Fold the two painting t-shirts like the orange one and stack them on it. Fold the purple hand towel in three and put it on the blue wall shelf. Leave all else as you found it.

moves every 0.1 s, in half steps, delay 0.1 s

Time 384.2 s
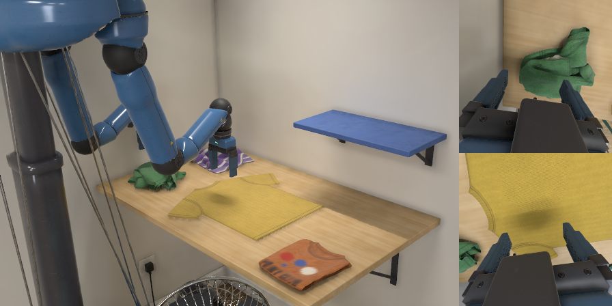C520 R486674685500600500567500425094e446635619 L411674747500600500566500425094e367639685

hold
B500495500
B500484500
B500470500
B500459500
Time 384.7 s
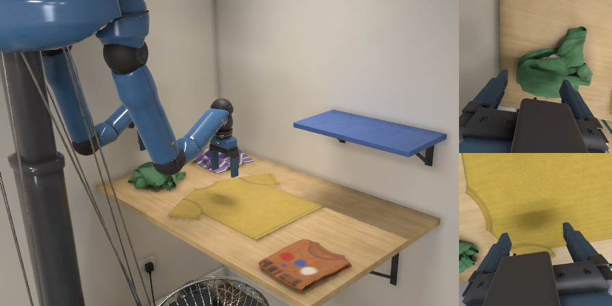C520 R490674681501600499567499425094e450635614 L415674743501600500566499425094e371639680

B500453499
B500453499
B500460500
B500472500
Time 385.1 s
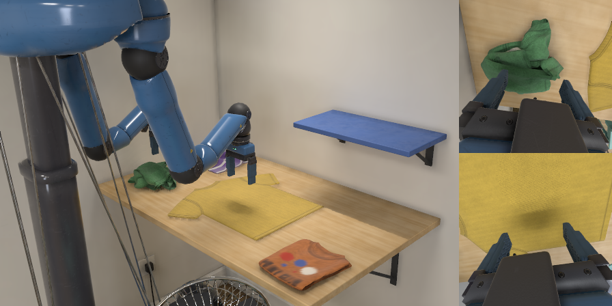C520 R504674666500600500566501425094e461635602 L429673727500600501566501425094e382639668

B500487500
hold
hold
hold
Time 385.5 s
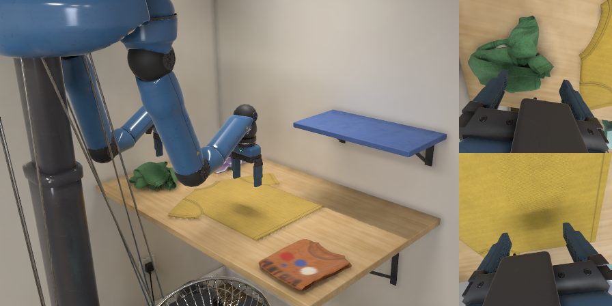C520 R506674663500600500566500425094e466635596 L431674725500600500566500425094e387639663

hold
hold
R503500490500494500500 L505498488500504500500 B500500500
R503500486500488500495 L505500480500508500495
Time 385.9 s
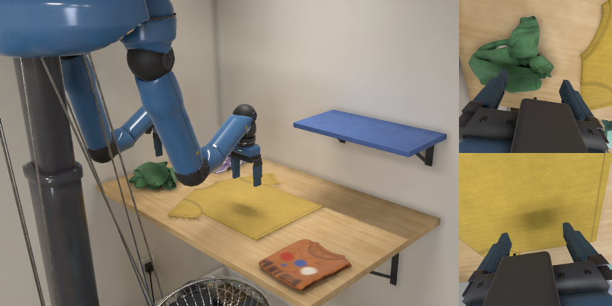C520 R507674662500600500568500427094e466635596 L432674723500600500565500424094e387639662

R503500482500484500500 L504500474500510500500
R503500478500480500492 L506500470500512500492
R504502472500478500500 L510500463500514500500
R506502468500476500496 L513500459500516500496
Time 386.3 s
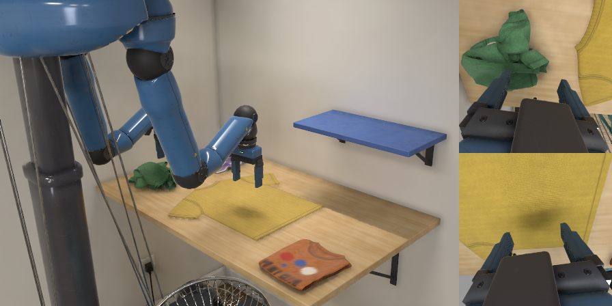C520 R507674658500600500576500435086e465636594 L433674718500600500560500420086e385640660

R508502466500474500500 L513502457500518500500
R508504466500472500496 L513502457500518500496
R506504466500470500500 L513502455500518500500
R506504466500468500495 L513502451498520500495
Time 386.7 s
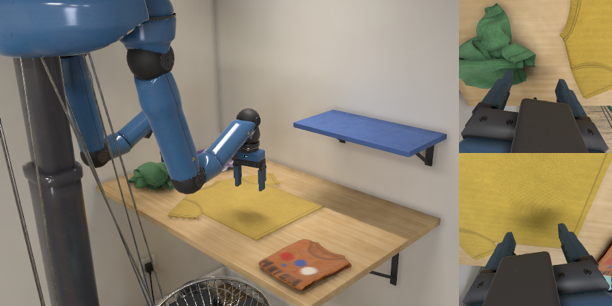C520 R509675650500600500589500455078e463637588 L436674707500600501547501412078e382641654

R506506464500468500500 L515502449498522500500
R506508462500466500495 L515504449500522500495
R506510460500466500500 L515504447500522500500
R506510460500466500495 L515504445498522500495
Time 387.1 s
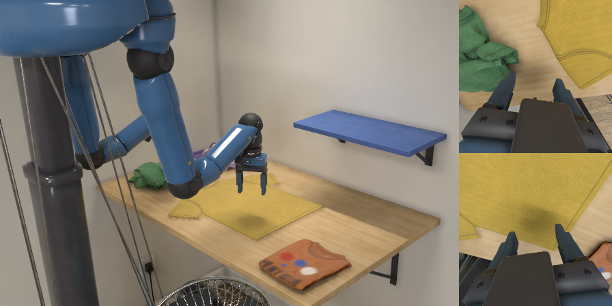C520 R510677642499600501598501480068e461639583 L440675696499600501531501405068e379641650

R506510462500464500500 L515504447498522500500
R504510462498464500496 L515506447500522500496
R504510462498464498500 L517506447500522500500
R504512464500466500495 L517506449498522498495
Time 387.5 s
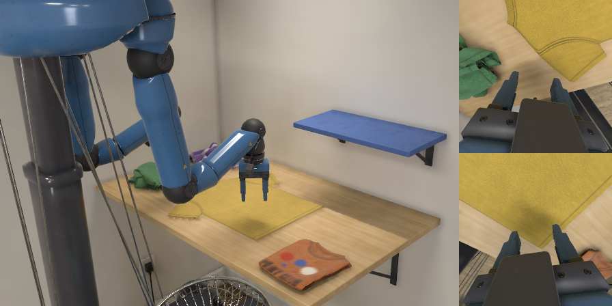C520 R512679633500600500600500507059e458640578 L443676684499600501514501401059e376641649

R504512464500468500500 L515512449498522498500
R504514466500468500497 L515516449500522500497
R504518466500468500500 L515520451500522500500
R504520468500468500496 L515522455498520500496
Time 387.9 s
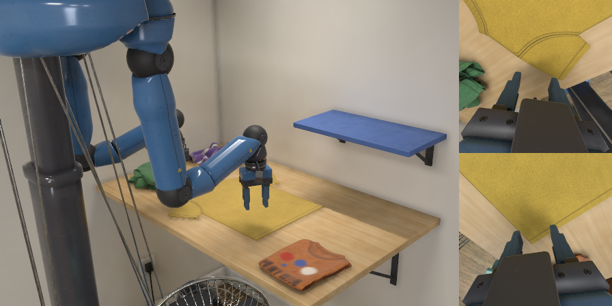C520 R513682627499600500596501529051e455640575 L447679674500600501499501400051e374641648

R502522470500470498500 L515526457498518500500
R502522474500474498497 L515526459500518500497
R500520474500476500500 L512526463500518500500
R501518476500476500500 L512524465498516498500
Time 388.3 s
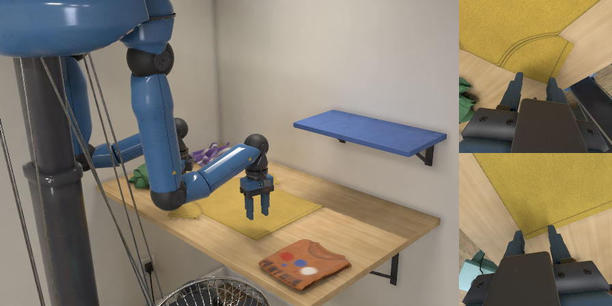C520 R513687620500600501587500549044e452641571 L450685665499600501485501401044e373641648

R501518478500478500500 L510524469498514500500
R501518482500480500496 L510522473500512500496
R501514484500484500500 L509518477500510500500
R501512488500486500500 L507514480500510498500
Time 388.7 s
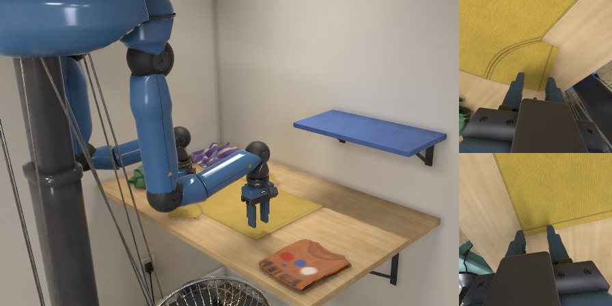C520 R513691615499600501577500564040e449641569 L452691657499600501474500403040e374641649

R500506492 L503508488
hold
R498500500
hold
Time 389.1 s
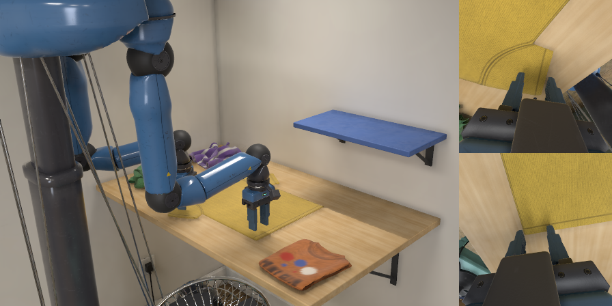C520 R513692614499600501575500566040e449641569 L453692656500600501472501404040e373641649

hold
hold
R500504500 L500506500
R500510502 L500512502
R500518502 L500518502
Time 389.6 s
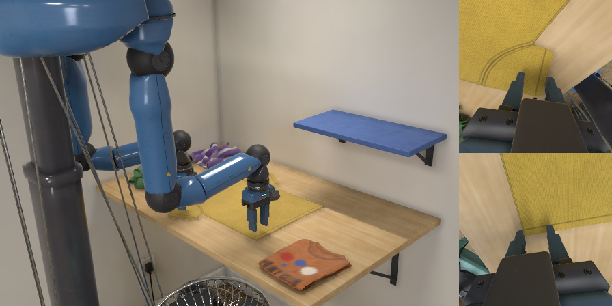C520 R513693614499600501575500566040e449641569 L453693656500600501472501404040e373641649

R500522502 L500522504
R500524504 L500524504
R500524504 L498524502
R502520502 L500520502
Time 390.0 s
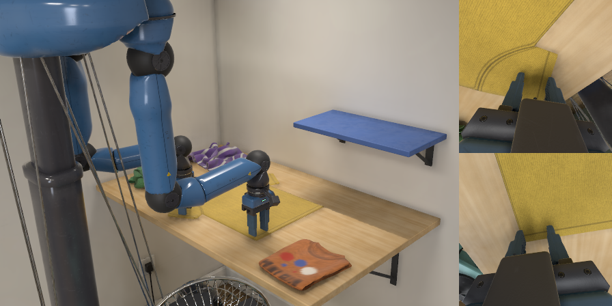C520 R513698615499600500575500566040e449641569 L453698657500600501472501404040e373641649

R500514502 L500514502
hold
R500504500
hold
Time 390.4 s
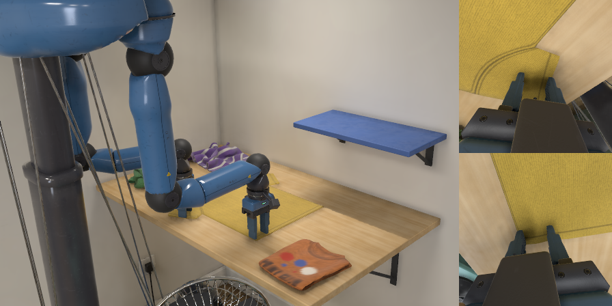C520 R514700616500600501575500566040e449641569 L453700657500600500472501404040e373641649

hold
R498506500500500500492 L500504500500500502492
R498506500500500500490 L500504500500500502490
hold
R500506500498500502494
L500504500500500500494
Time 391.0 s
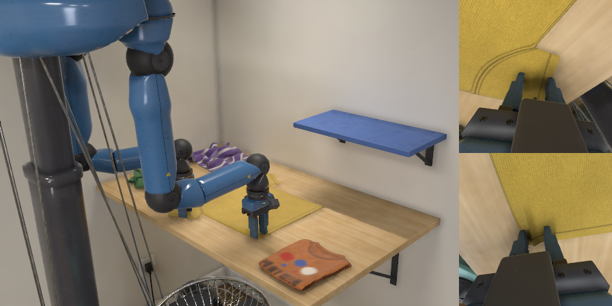C520 R514700616500600501575499566030e449641569 L453700657500600500472500404033e374641649

hold
hold
R498506498500498502494 L500504500500500500494
hold
